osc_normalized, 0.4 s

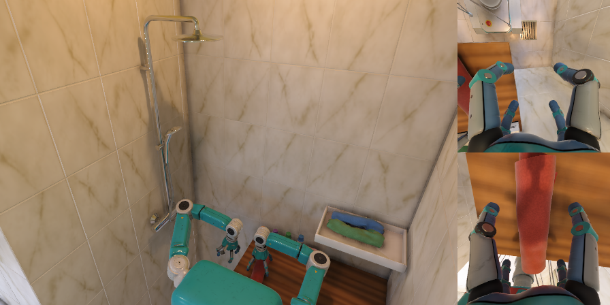R 392 0 73, 1 1 -100, -59 -81 -1, 126, tips 0 -73 123, 73 0 123, 0 73 123, -73 0 123. L 338 170 120, 1 20 -98, -70 70 14, 84, tips 0 49 123, 48 0 123, 0 -49 123, -49 0 123. Base. Camera -615 -357 1357, 77 42 -49, 47 -88 0

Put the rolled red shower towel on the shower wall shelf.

[-0.048, -0.002, -0.186, 0.000, 0.000, 0.000, -1.00, 0.000, 0.000, 0.000, 0.000, 0.000, 0.000, 0.000, 0.000, 0.000, 0.000, 0.000, 0.000, 0.000, 0.000, 0.000, 0.000, 0.000, 0.000, -0.35, 0.000, 0.000, 0.000, 0.000, 0.000, 0.000, 0.000, 0.000, 0.000, 0.000, 0.000, 0.000, 0.000, 0.000, 0.000]
